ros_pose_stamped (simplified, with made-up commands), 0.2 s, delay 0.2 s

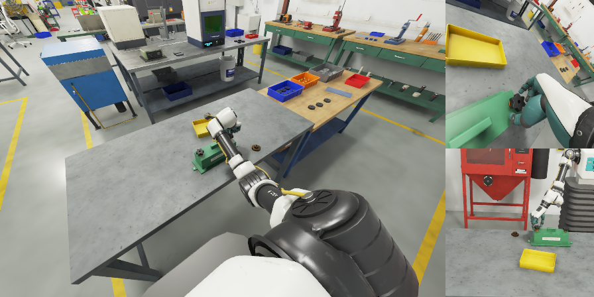R 554 -453 122, -1 0 -100, 59 -81 0, 34, tips 15 14 124, 15 80 126, 6 44 74, -10 40 66, -21 39 60. Base. Head -36 47. Camera 57 -51 708, 55 -39 -74, -58 -81 0
pose: {position: {x: 0.5537, y: -0.4526, z: 0.1219}, orientation: {x: -0.951, y: -0.309, z: 0.003, w: 0.001}}
gripper: {position: 0.0335}
thumb: {thumb_x: 0.0152, thumb_y: 0.0135, thumb_z: 0.1243}
index: {index_x: 0.0147, index_y: 0.0805, index_z: 0.1257}
middle: {middle_x: 0.0060, middle_y: 0.0435, middle_z: 0.0742}
ring: {ring_x: -0.0100, ring_y: 0.0400, ring_z: 0.0658}
little: {little_x: -0.0215, little_y: 0.0388, little_z: 0.0595}
base: {forward: 0.0000, left: 0.0000, turn_left: 0.000}
head: {pan: -0.620, tilt: 0.826}

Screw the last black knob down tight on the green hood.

pose: {position: {x: 0.5336, y: -0.4469, z: 0.1258}, orientation: {x: -0.935, y: -0.356, z: -0.001, w: 0.000}}
gripper: {position: 0.0336}
thumb: {thumb_x: 0.0151, thumb_y: 0.0130, thumb_z: 0.1243}
index: {index_x: 0.0146, index_y: 0.0804, index_z: 0.1257}
middle: {middle_x: 0.0058, middle_y: 0.0436, middle_z: 0.0739}
ring: {ring_x: -0.0101, ring_y: 0.0398, ring_z: 0.0658}
little: {little_x: -0.0210, little_y: 0.0389, little_z: 0.0590}
base: {forward: 0.0000, left: 0.0000, turn_left: -0.001}
